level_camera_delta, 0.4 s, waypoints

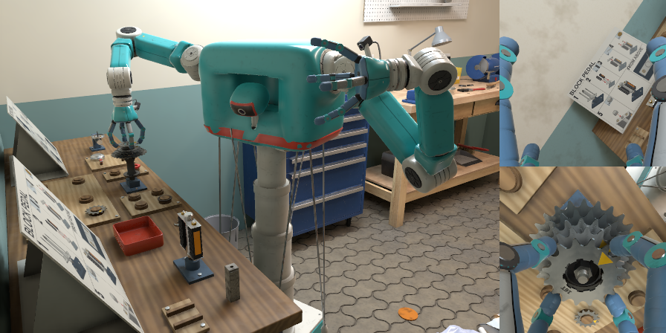R -420 374 1314, -1 100 1, 51 1 -86, 65, tips 0 -38 123, 39 0 123, 0 40 123, -39 0 123. L 126 111 771, -100 7 -2, -2 5 100, 126, tips 0 73 123, 73 0 123, 0 -73 123, -73 0 123. Base. Camera 1397, -1 34 94, 100 2 0

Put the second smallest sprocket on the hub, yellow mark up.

R500504500500500502485t500502500i497500500m500496500r504500500 L500500500 B500500500
